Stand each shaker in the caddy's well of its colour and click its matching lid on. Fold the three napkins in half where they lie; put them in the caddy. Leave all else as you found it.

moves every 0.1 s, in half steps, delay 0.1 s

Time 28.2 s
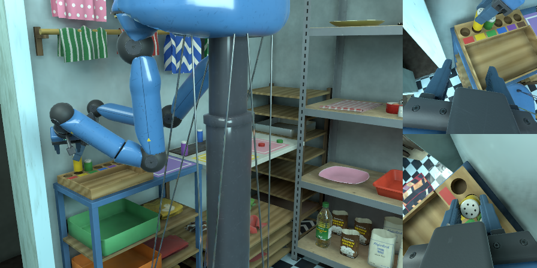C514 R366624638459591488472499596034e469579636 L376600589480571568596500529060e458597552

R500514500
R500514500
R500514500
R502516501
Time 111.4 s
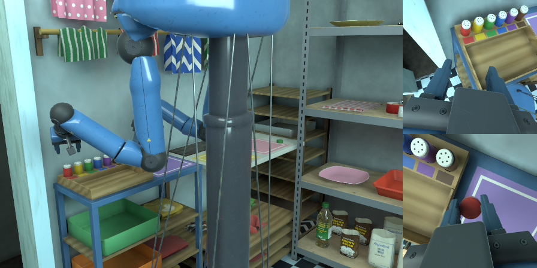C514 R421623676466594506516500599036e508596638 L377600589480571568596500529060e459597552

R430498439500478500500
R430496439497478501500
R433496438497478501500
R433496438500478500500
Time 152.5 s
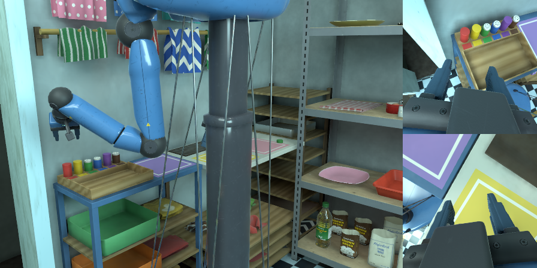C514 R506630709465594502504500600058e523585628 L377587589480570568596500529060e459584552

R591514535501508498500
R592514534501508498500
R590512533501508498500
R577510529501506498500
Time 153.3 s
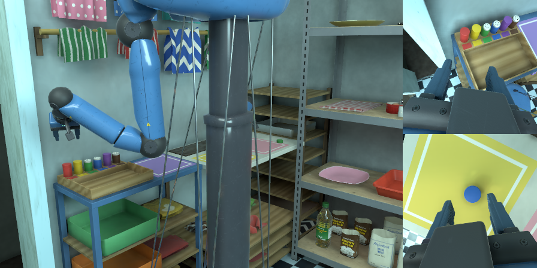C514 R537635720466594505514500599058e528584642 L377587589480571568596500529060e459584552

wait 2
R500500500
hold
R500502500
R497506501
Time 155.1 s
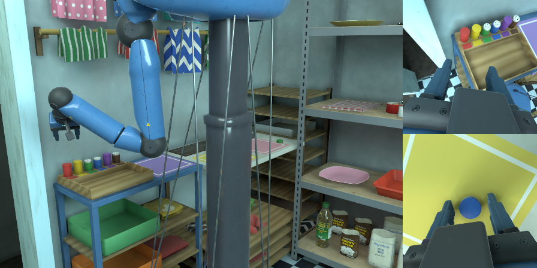C514 R533648722466594505515500599058e527584643 L377587589480571568596500529060e459584552

R500498500502500501460
R500500500500500500460
R500500500500500500460
hold
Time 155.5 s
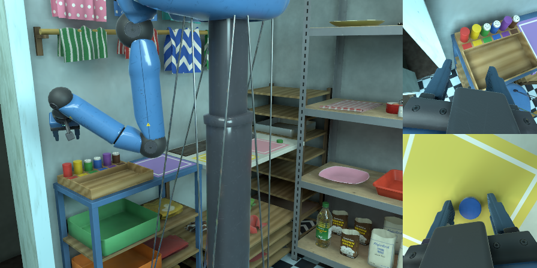C514 R533648722466594505515500599057e527584643 L377587589480571568596500529060e459584552

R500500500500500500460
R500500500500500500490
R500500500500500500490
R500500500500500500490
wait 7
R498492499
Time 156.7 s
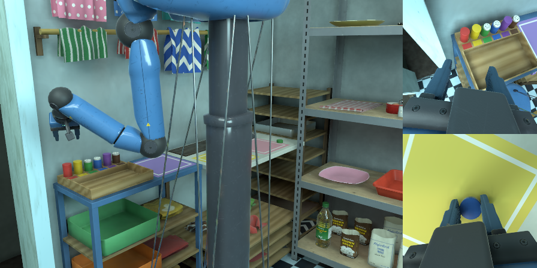C514 R533648722466594505515500599036e527584643 L377587589480571568596500529060e459584552

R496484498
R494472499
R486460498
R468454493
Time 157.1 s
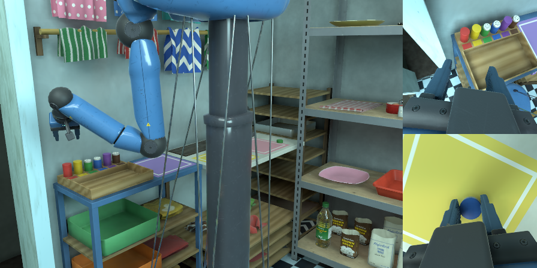C514 R532644722466594506515500599036e527584642 L377587589480571568596500529060e459584552

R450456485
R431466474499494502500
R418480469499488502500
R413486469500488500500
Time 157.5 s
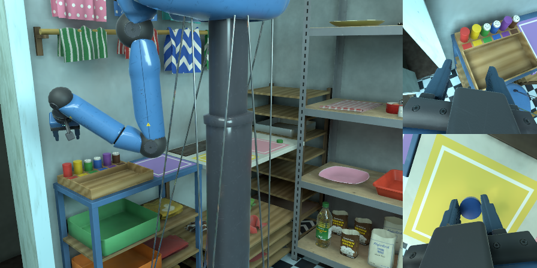C514 R521635718466594505513500599037e525585637 L377587589480571568596500529060e459584552

R415486470499490502500
R414486467499492502500
R413486469499492502500
R411486468501490503500
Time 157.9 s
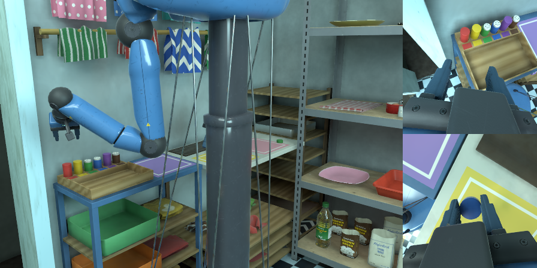C514 R502632711466594502506500600036e523585630 L377587589480571568596500529060e459584552

R411486468501490503500
R414486467499490502500
R414486467499492502500
R411486468499492502500
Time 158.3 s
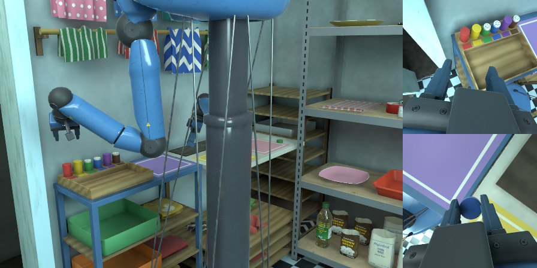C514 R483629704466594500498500600036e524585628 L377587589480571568596500529060e459584552

R413488469500490500500
R416488468500490500500
R416488463499492502500
R415490461499490502500
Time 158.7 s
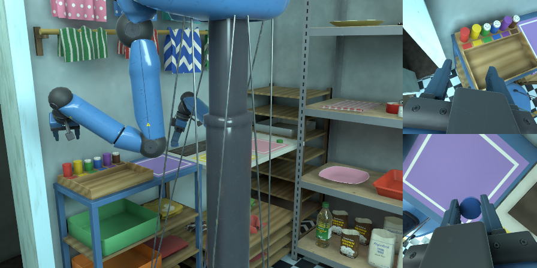C514 R464626696467594498491500600036e523585630 L377587589480571568596500529060e459584552

R415492459499488502500
R418492458499488502500
R419492456499488502500
R420494454499488502500
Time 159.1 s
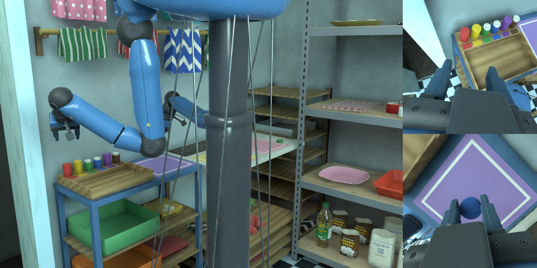C514 R445624687466594495483500599036e519585634 L377587589480571568596500529060e459584552

R420494452500488500500
R420494452500488500500
R419494452499488502500
R420494452499488502500
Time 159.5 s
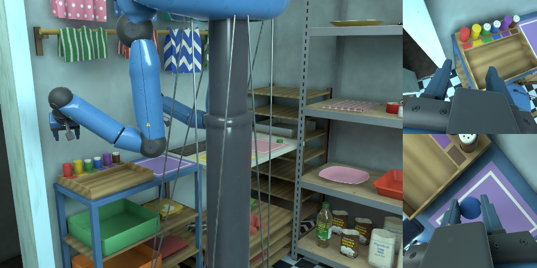C514 R427623676467594492474500597036e512584638 L377587589480571568596500529060e459584552

R420494452499488502500
R421494451500488500500
R421494451500488500500
R420494452499488502500
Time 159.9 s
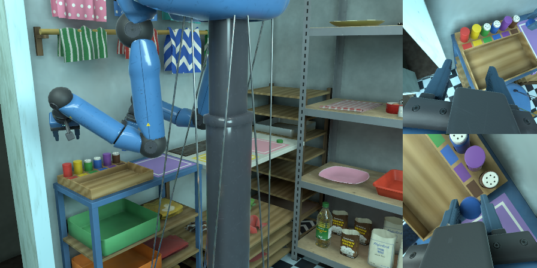C514 R410622665468594489465500594036e500581640 L377587589480571568596500529060e459584552

R422494453499488502500
R429498463500490500500
R436504477500492500500
R446512494
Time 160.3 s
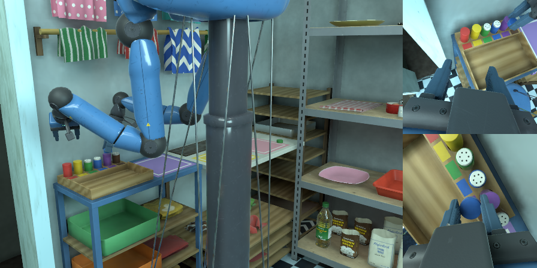C514 R392621655469594486457500590036e487576641 L377587589480571568596500529060e459584552

R458516506499498502500
R474514510
R485508509
R494502504
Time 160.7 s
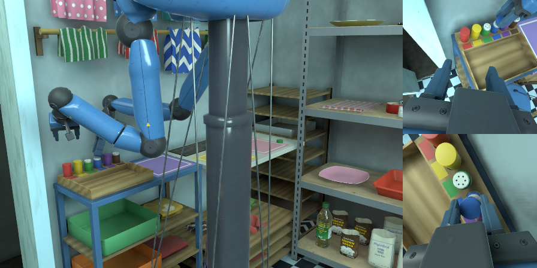C514 R383624655469594484455500589036e478572643 L377587589480571568596500529060e459584552

hold
R500500500
hold
hold
R500500500
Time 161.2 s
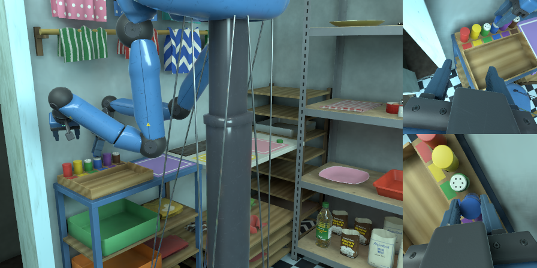C514 R382625655469594485455500589036e477571643 L377587589480571568596500529060e459584552

R498502499
R498506499
R500508500
R500508500
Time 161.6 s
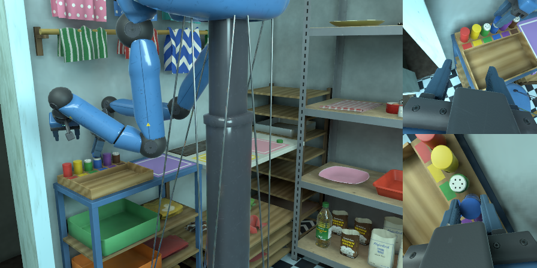C514 R382626655469594485455500589036e477571643 L377587589480571568596500529060e459584552

R500510500
R500510500
R500508500
R500508500
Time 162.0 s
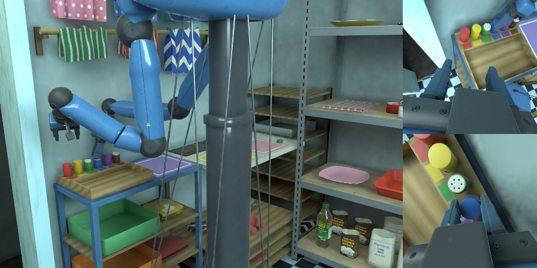C514 R382628655469594485455500589036e477571643 L377587589480571568596500529060e459584552

R500510500
R500510500
R502512501
R502514501
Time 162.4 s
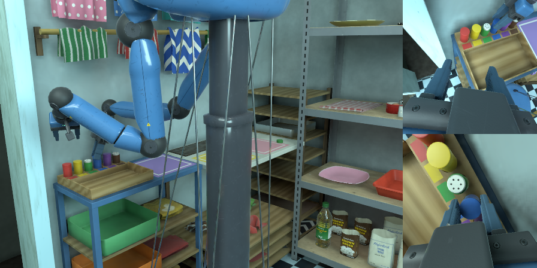C514 R381629655469594485455500589036e477571643 L377587589480570568596500529060e459584552

R502516501
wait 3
R500512500
R500510500
R500506500
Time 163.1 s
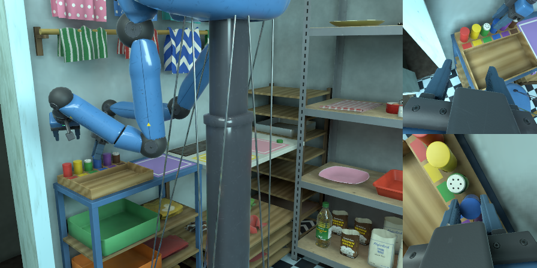C514 R382629655469594484455500589036e477571643 L377587589480570568596500529060e459584552

R500502500 L497500501
R500498500
R500494500
R500490500
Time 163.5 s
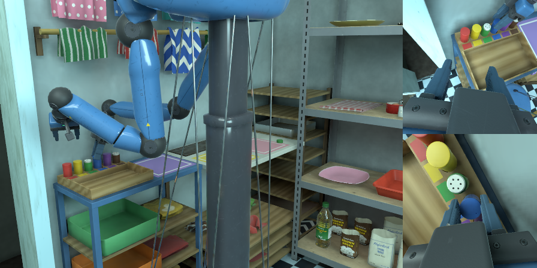C514 R382629655469594484455500589036e477571643 L376588589480571568596500529060e458584552

hold
R500496500
hold
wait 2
R500502500
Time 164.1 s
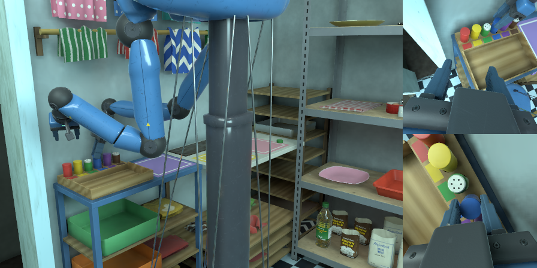C514 R381628655469594484455500589036e477571643 L377587589480571568596500529060e458584552

R500504500
R500504500
R500504500
R500502500500500500515
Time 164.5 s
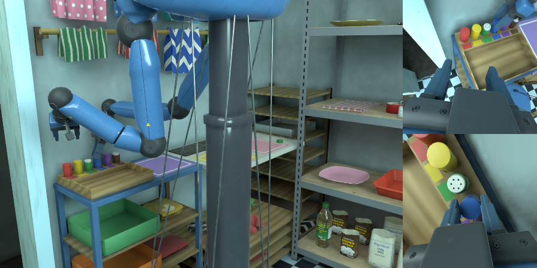C514 R382629655469594484455500589036e477571643 L377587589480571568596500529060e459584552

R500500500500500500512
hold
hold
hold
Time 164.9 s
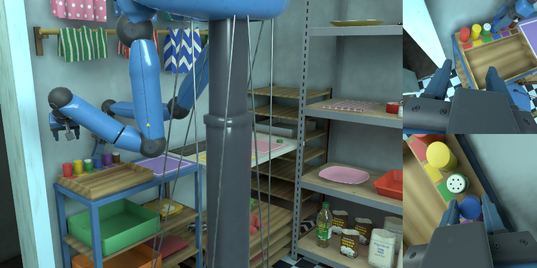C514 R381629655469594484455500589047e477571643 L377587589480571568596500529060e459584552

hold
hold
R503492499
R506480501
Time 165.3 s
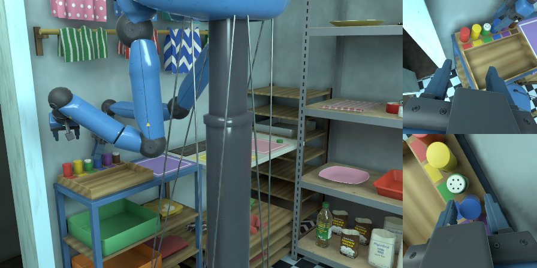C514 R382629655469594484455500589048e477571643 L377587589480571568596500529060e459584552

R507462503
R512450507500502500510
R530456517500508500500 L498496499502500501500
R547470527500518500500 L496494498504500502500
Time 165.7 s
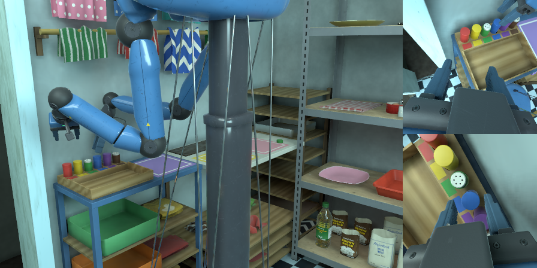C514 R384620657468594485457500590048e478572643 L376587589480570568596499529060e459584552

R562480538500526500500 L494490499506500502500
R572488544499530502500 L492484499507502503500
R578492547501532503500 L488478497512502503500
R580494548502532501500 L486476498514500504500
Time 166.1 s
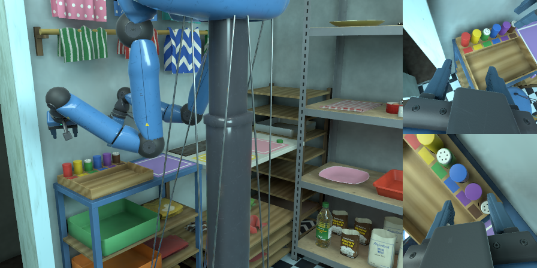C514 R398616666465593492476499597058e490578642 L375584588479566572596500528060e457584552

R579494549499532502500 L484474497515500505500
R579494549499532502500 L484474497515500505500
R580492548500534500500 L486478498514500504500
R580492548502534501500 L488482497509500504500
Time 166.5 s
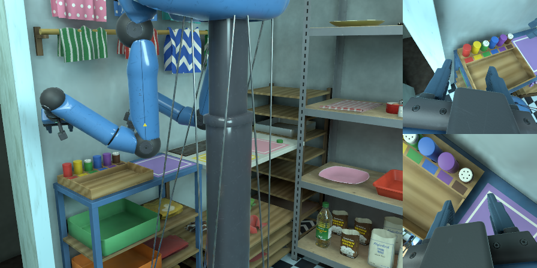C514 R416614676463593501501499600058e504582640 L371579588477557579596500528060e454585552

R579492549501532503500 L492488499506500502500
R579492549499532502500 L496492500504500502500
R581492548500532500500
R585492550502530501500
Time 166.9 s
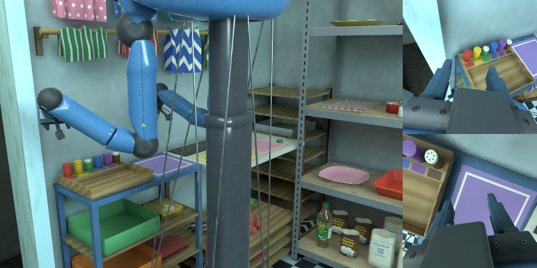C514 R434612687463592510526500597058e515584636 L370577588476553581596500528060e452585552

R587492551502530501500
R589492552500530500500
R589492552500528500500
R589490552502528501500
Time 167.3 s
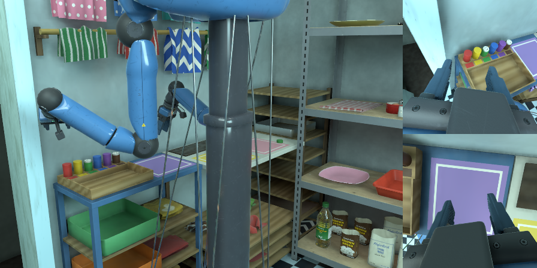C514 R454610699465592519547500588058e522585631 L370577588476553581596500528060e452585552

R587490551502528501500
R587490551502528501500
R588492549500530500500
R587490546501532498500
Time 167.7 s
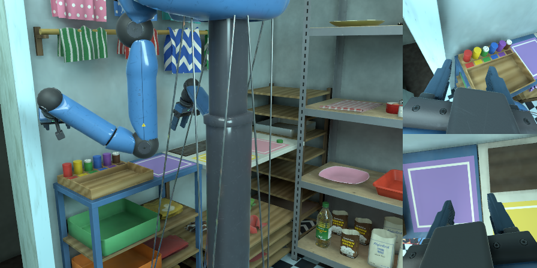C514 R473608710468591527565500576058e524585628 L370577588476553581596500528060e452585552

R585490546503534499500
R586490548503532499500
R590488548501530498500
R590488548501528498500
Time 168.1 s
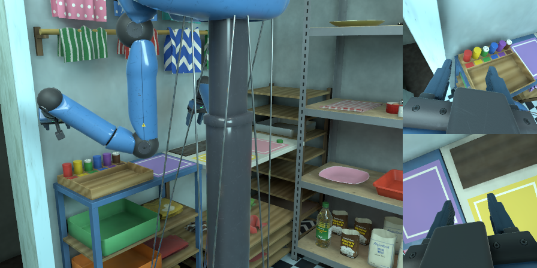C514 R493606720476591534582500558058e524585628 L370577588476553581596500528060e452585552

R590490550503524499500
R589490547503524499500
R590488548501526498500
R592488549501526498500
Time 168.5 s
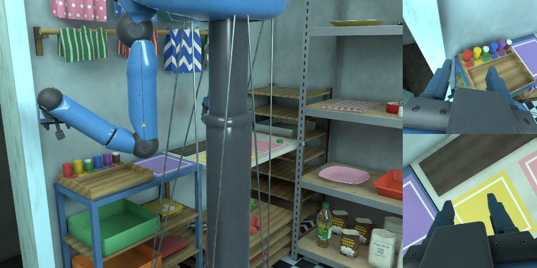C514 R513603730483590539591499540058e523585634 L370577588476553581596500528060e452585552

R594488550501526498500
R595488548501526498500
R591488546502524501500
R589488547502524501500
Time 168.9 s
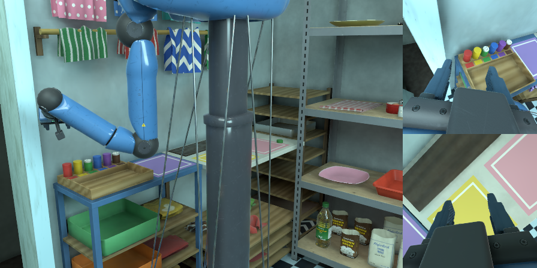C514 R534601741491590542598499522058e525584645 L370577588476553581596500528060e452585552

R590488548501526498500
R593488547501526498500
R593488547503526499500
R594486545503526499500
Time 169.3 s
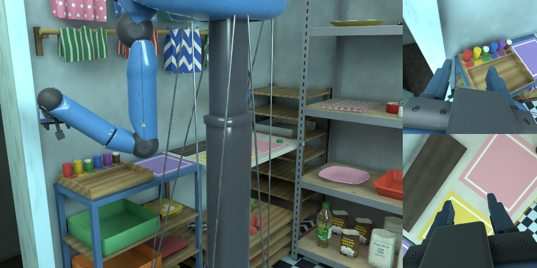C514 R554598751499590543600499503058e531581656 L370577588476553581596500528060e452585552

R590486543501524498500
R588488545501524498500
R589488545502526501500
R592486544502526501500
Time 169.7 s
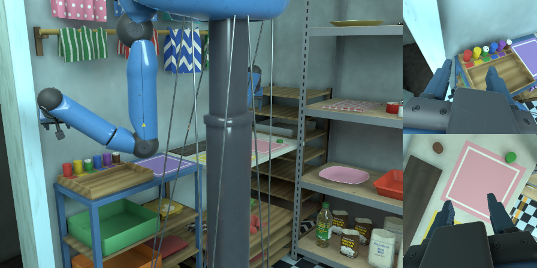C514 R574596761508590543599499483058e539575667 L370577588476553581596500528060e452585552

R594486545501526498500
R594488545501526498500
R594488545503526499500
R589486545503526499500
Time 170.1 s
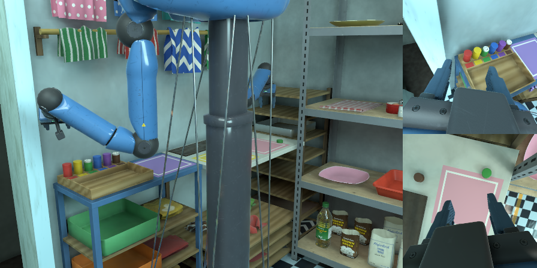C514 R595593771516590541593500464058e548567678 L370577588476553581596500528060e452585552

R574488536503522499500
R555490528502516501500
R536494518500510500500
R518496510
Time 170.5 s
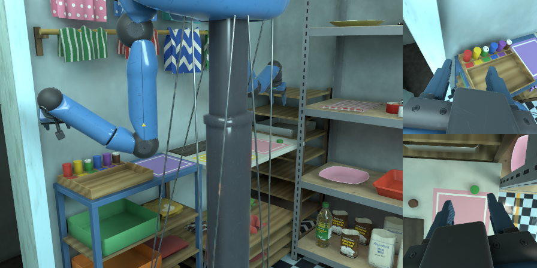C514 R611591779522589540587501450058e557556687 L370577588476553581596500528060e452585552

R507498505501502498500
hold
hold
R498500499
hold
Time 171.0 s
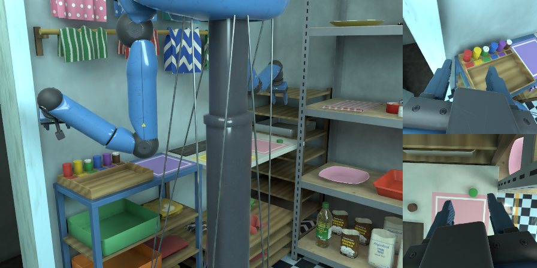C514 R612591779523589539586500449058e558554689 L370577588476553581596500528060e452585552

R500506500 L500506500
R500516500e500516500 L500518500e502516501
R500530500e500532500 L500528500e498534499
R500540500e500542500 L500538500e498542499
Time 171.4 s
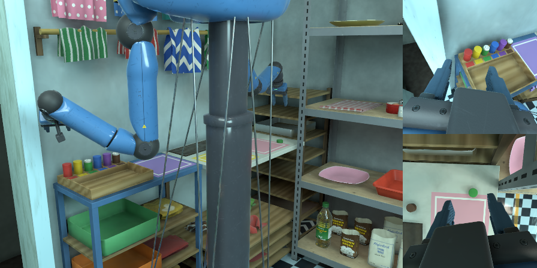C514 R612594779523589539586500449058e558555689 L370580588476553581596500528060e453586552

R500546500e500542500 L500546500e504542502
R500548500e499542497 L500550500e506540501
R500544500e500540500 L501544498e502540501
R500542500e500540500 L501542498e502540501
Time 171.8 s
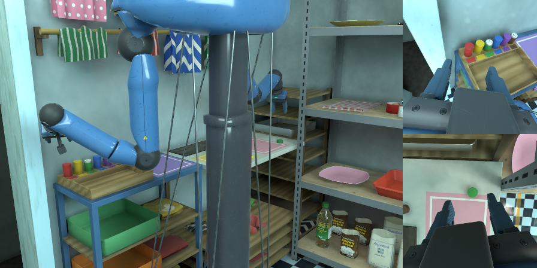C514 R612604779523589539586500449058e558564689 L370590588476553581596500528060e453595552

R500538500e500540500 L498538499e500540500
R500536500e500540500 L498538499e500540500
R500538500e500540500 L500540500e500540500
R500540500e500540500 L500540500e502540501
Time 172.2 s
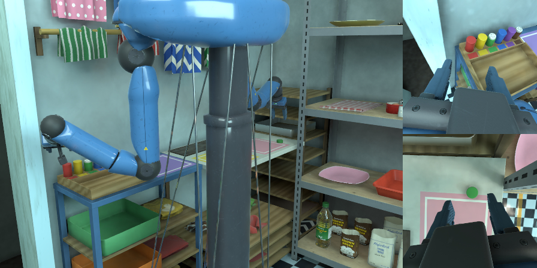C514 R612613779523589539586500449058e558573689 L370599587476553581596500528060e453604552

R500540500e500540500 L500540500e500540500
R500538500e500540500 L500538500e500540500
R498536499e500540500 L500536500e500540500
R500536500e500540500 L500536500e500540500
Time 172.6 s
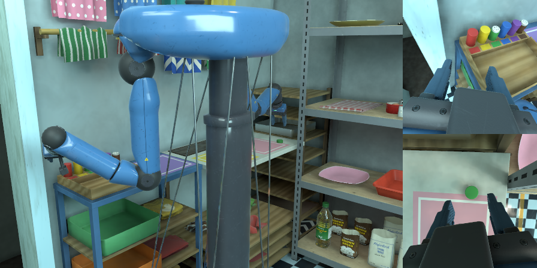C514 R612622780523589539586500449058e558582689 L370608588476553581596500528060e453613552

R500540500e500540500 L500540500e500540500
R501538498e500540500 L500540500e500540500
R501534498e500540500 L500534500e498540499
R500526500e501536503 L500524500e494540499
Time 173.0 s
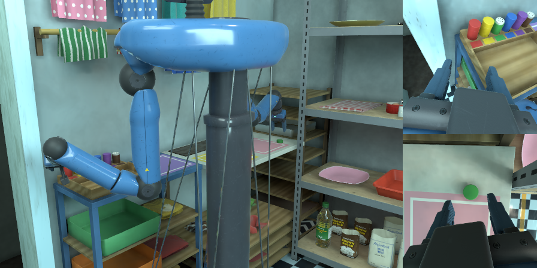C514 R612631779523589539586500449058e558591689 L370617588476553581596500528060e453622552

R500512500e501522503 L500512500e494524499
hold
R500500500
L501502498
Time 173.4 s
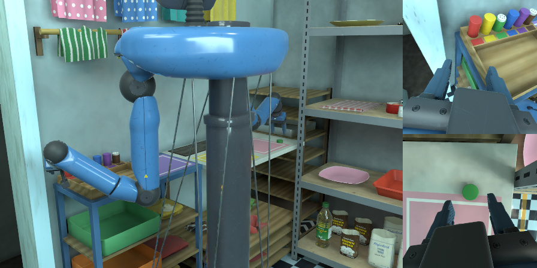C514 R612633779523589539586500449058e558596689 L370619588476553581596500528060e452627552

hold
hold
R500504500
R501508503
R504514506
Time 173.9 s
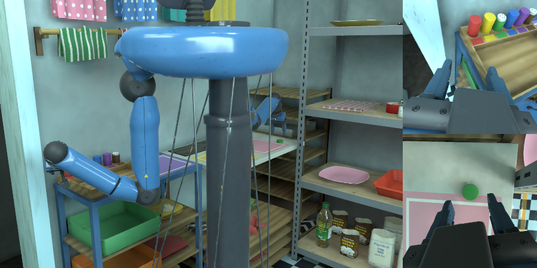C514 R612633780523589539586500449058e558596689 L370619588476553581596500528060e452627552

R505518509
R507526509
R508532512
R507534514
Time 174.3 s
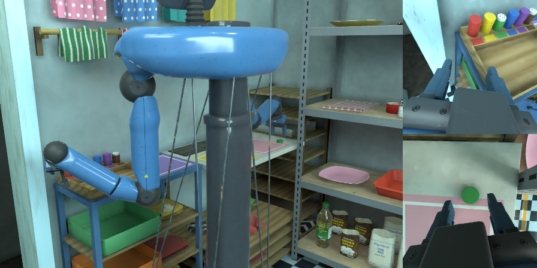C514 R613638781523589539586500449058e559595690 L370619587476553581596500528060e452627552

R507532514
R506528511
R505520509
R504514506
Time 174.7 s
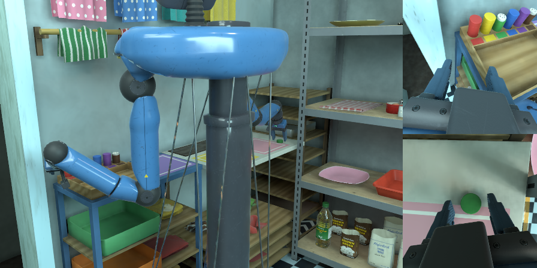C514 R615645784523589539586500449058e560591693 L370619588476553581596500528060e452627552

R503506503
hold
R500502500
R500502500499500502460
